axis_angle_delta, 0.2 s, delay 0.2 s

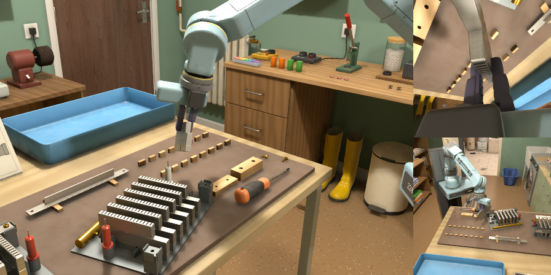R 697 -24 150, 21 -2 -98, 96 22 20, 11. Base. Camera 616 791 476, 4 -92 -40, -100 -5 1

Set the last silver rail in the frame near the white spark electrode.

position: 1.4 5.9 1.3; rotation: -0.40 -0.16 0.90 40.5; gripper: 0.0
base: 0.0 0.0 0.0
